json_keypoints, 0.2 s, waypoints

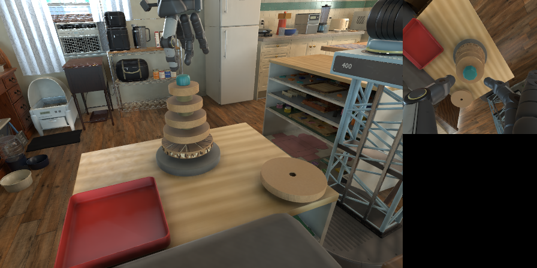R 752 -144 325, 0 1 -100, -69 -72 -1, 64, tips 0 -45 176, 30 123 159, 0 42 178, -30 123 159. Base. Camera 962 481 431, -34 -82 -46, -91 40 -3
{"arm": {"points": [751.9, -144.5, 444.7, 781.2, -113.4, 324.9, 722.8, -174.1, 324.4], "thumb": [0.0, -45.3, 175.7], "index": [30.3, 123.0, 158.6], "middle": [0.0, 42.2, 177.9], "ring": [-30.3, 123.0, 158.6]}, "base": [0.0, 0.0, 0.000]}

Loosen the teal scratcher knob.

{"arm": {"points": [752.4, -146.3, 405.0, 775.8, -121.7, 285.2, 729.8, -169.6, 284.8], "thumb": [0.0, -39.8, 175.2], "index": [30.3, 124.5, 157.1], "middle": [0.0, 34.6, 176.9], "ring": [-30.3, 124.5, 157.1]}, "base": [0.3, 0.0, 0.000]}
